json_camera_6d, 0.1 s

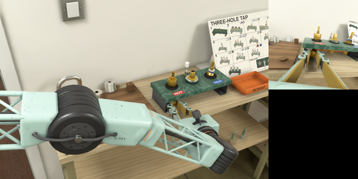R 169 66 1122, -27 -40 87, 96 -16 23, 26. Camera 720, 1 -82 -57
{"arm": {"position": [0.169, 0.066, 1.122], "rotation": [-0.043, -0.902, -0.429, 0.961, -0.155, 0.229], "gripper": 0.026}}

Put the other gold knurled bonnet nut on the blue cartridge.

{"arm": {"position": [0.169, 0.067, 1.122], "rotation": [-0.043, -0.903, -0.428, 0.962, -0.154, 0.227], "gripper": 0.010}}
